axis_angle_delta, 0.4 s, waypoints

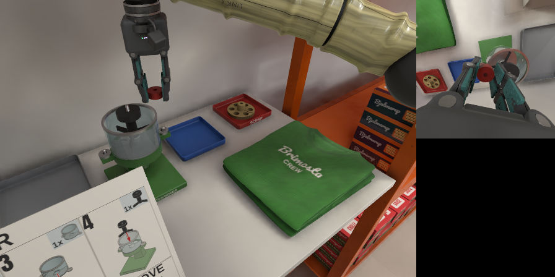R 832 -3 281, 0 1 -100, 29 96 1, 30. Base. Camera 314 109 558, 71 -32 -63, -43 -90 -2

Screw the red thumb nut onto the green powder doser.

position: 3.0 4.9 1.2; rotation: -0.01 -0.03 1.00 16.7; gripper: 2.0
base: 0.0 0.0 0.0
